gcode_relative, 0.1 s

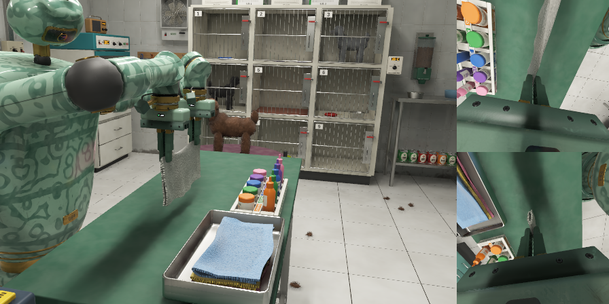R 398 62 176, 0 -1 -100, -100 0 0, 5. L 399 262 177, 0 -1 -100, -100 -1 0, 4. Base. Camera 801 -824 430, -26 94 -24, 96 27 3

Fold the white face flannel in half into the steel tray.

T1 G91 G1 X0.0 Y0.0 Z0.0 A0.0 B0.0 C0.0 S0.0
T2 G91 G1 X0.0 Y0.0 Z0.0 A0.0 B0.0 C0.0 S0.0
